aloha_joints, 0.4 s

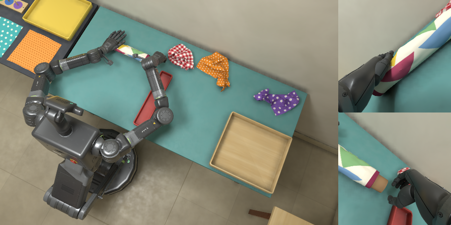R joints 86 31 -68 78 49 -76 45, 676 -174 59, 0 -1 -100, 100 -2 0, 31, tips 15 24 124, 21 69 126, 4 70 125, -12 72 122, -28 72 109. L joints 70 33 -69 85 18 -46 56, 701 123 -5, 43 -9 -90, -88 17 -44, 27, tips 51 -105 74, 26 -142 99, 4 -153 102, -17 -145 97, -40 -123 85. Torso joints 186. Base. Camera -3 -558 1626, 26 11 -96, 42 -91 1
[1.220, 0.567, -1.201, 1.486, 0.308, -0.796, 0.986, 0.29, 0.051, -0.105, 0.074, 0.026, -0.142, 0.099, 0.004, -0.153, 0.102, -0.017, -0.145, 0.097, -0.040, -0.123, 0.085, 1.494, 0.539, -1.181, 1.363, 0.858, -1.319, 0.784, 0.32, 0.015, 0.024, 0.124, 0.021, 0.069, 0.126, 0.004, 0.070, 0.125, -0.012, 0.072, 0.122, -0.028, 0.072, 0.109, 0.186, 0.000, 0.000, 0.000]

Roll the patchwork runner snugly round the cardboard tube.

[1.219, 0.566, -1.203, 1.484, 0.302, -0.796, 0.985, 0.29, 0.053, -0.104, 0.075, 0.027, -0.144, 0.096, 0.004, -0.153, 0.102, -0.017, -0.145, 0.097, -0.039, -0.122, 0.085, 1.467, 0.540, -1.186, 1.364, 0.838, -1.296, 0.793, 0.20, 0.015, 0.029, 0.124, 0.021, 0.062, 0.126, 0.004, 0.062, 0.125, -0.012, 0.064, 0.122, -0.028, 0.065, 0.109, 0.186, 0.000, 0.000, 0.000]
